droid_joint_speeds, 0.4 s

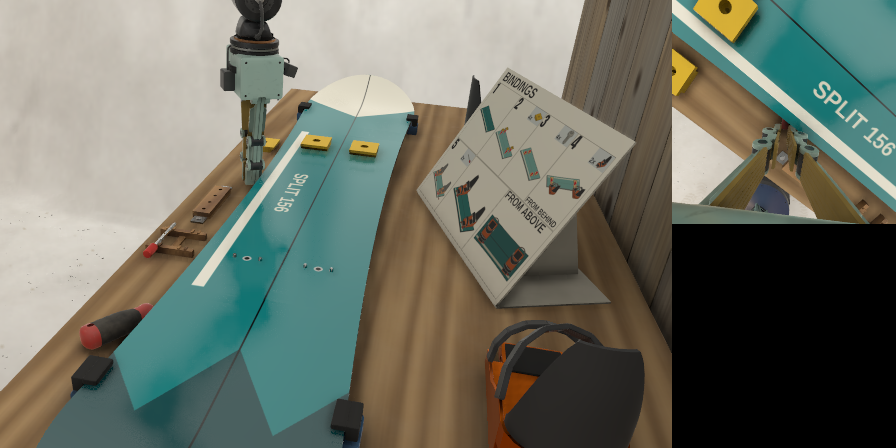R joints 67 45 92 0 45 -7, 362 -773 -1, -1 1 -100, -86 -51 0, 12. Torso joints 20. Base. Camera -760 -1088 483, 88 11 -46, 15 -99 7

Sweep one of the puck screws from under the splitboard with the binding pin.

[0.01, 0.00, 0.00, 0.00, 0.01, -0.47, 1.00, 0.000, 0.000, 0.000, 0.000]
